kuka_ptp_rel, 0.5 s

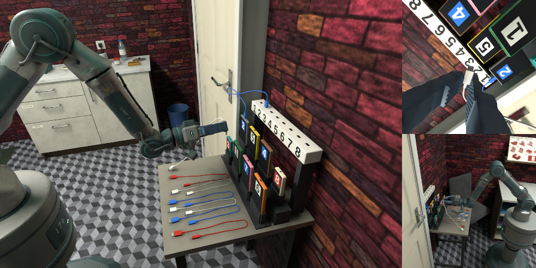R joints -3 42 116 -2 -69 -31, 759 41 975, 100 8 2, -6 85 -53, 10. Torso joints 104. Base. Camera 559 -602 1360, 15 84 -52, 97 -22 -6

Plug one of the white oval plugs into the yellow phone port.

PTP_REL {A1 0.19, A2 3.35, A3 -9.22, A4 -0.30, A5 5.96, A6 26.10}
GRIP(0.4)
